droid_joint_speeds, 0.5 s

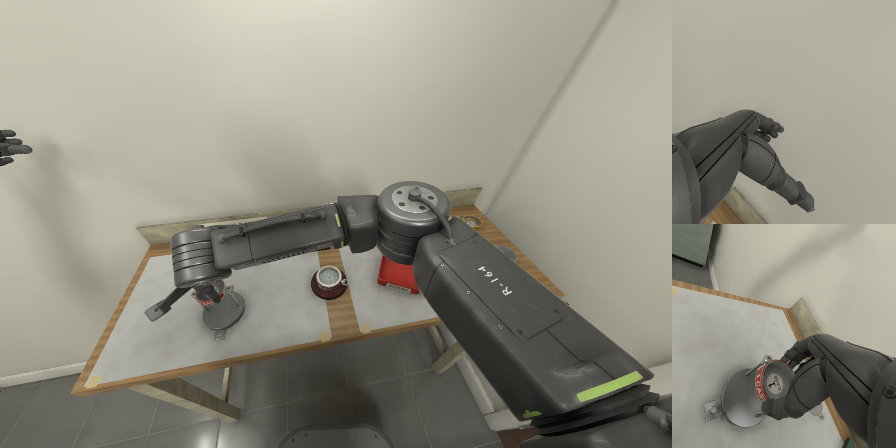R joints 89 -13 -95 90 57 -66 63, 387 257 100, 0 0 -100, 67 74 0, 52, tips 13 7 104, 18 72 105, 4 72 105, -10 67 102, -23 68 91. L joints 139 105 -111 108 -102 41 -88, 500 502 366, 79 -58 -22, -58 -81 3, 81, tips 13 10 103, 18 -89 104, 3 -90 105, -11 -90 102, -24 -88 86. Torso joints 686. Base. Camera 135 1 521, 72 -3 -69, -3 -100 0

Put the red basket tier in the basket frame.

[-0.12, 0.00, 0.04, -0.01, -0.10, -0.05, -0.05, 0.54, 0.000, 0.000, 0.000, 0.000, 0.000, 0.000, 0.000, 0.000, 0.000, 0.000, 0.000, 0.000, 0.000, 0.000, 0.000, 0.08, 0.00, -0.05, -0.01, 0.00, 0.03, -0.01, 0.00, 0.000, 0.000, 0.000, 0.000, 0.000, 0.000, 0.000, 0.000, 0.000, 0.000, 0.000, 0.000, 0.000, 0.000, 0.000, -0.004, 0.000, 0.000, 0.000]
